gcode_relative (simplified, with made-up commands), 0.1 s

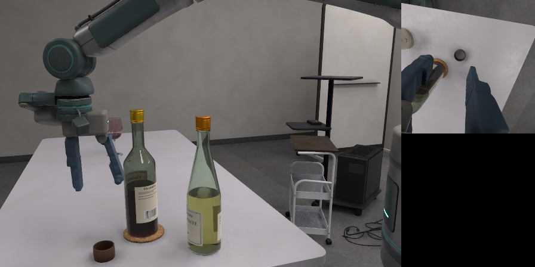R 725 249 173, 0 0 -100, 80 59 0, 66. Camera 195 731 417, 46 -87 -21, -89 -46 -1

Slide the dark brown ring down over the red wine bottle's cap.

G91 G1 X-0.1 Y-0.1 Z-22.4 A0.1 B0.0 C-0.1 S65.7
